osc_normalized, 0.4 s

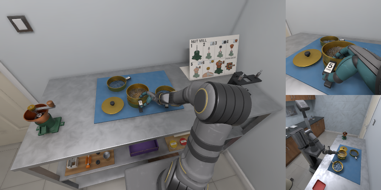R 478 45 93, 4 72 -69, 100 -1 4, 44, tips 12 11 104, 15 68 105, 2 68 105. Base. Head -13 46. Camera 18 141 648, 67 -16 -73, -23 -97 0

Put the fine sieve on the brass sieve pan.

[-0.005, -0.003, -0.048, 0.028, -0.020, 0.028, 0.28, 0.000, 0.000, 0.000, 0.000, 0.000, 0.000, 0.000, 0.000, 0.000, 0.000, 0.000, 0.000, 0.000, 0.000]
